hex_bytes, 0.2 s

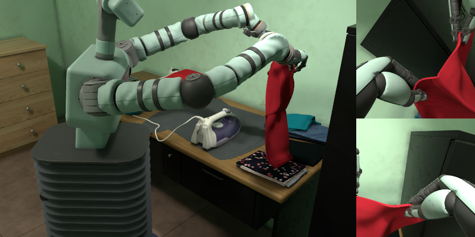R 384 360 1163, 11 77 63, 97 -22 10, 0, tips 13 35 105, 19 44 106, 3 42 105. L 364 361 1281, 21 97 -11, -97 22 10, 0, tips 13 -32 105, 18 -41 105, 3 -41 107. Camera 788, 0 42 91, 100 1 0

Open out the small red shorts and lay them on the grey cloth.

88183275E800800800FFF80080080080080080080080080080E7D072E800800800FFF800800800800800800800800800
